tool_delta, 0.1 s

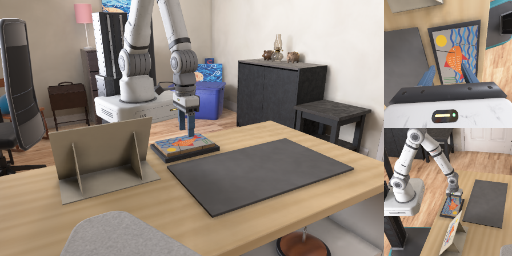R -26 316 899, 0 100 0, -41 0 91, 65. Base. Camera 1179, -1 33 95, 100 3 0

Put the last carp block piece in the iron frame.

R502509460500500500500 B500500500
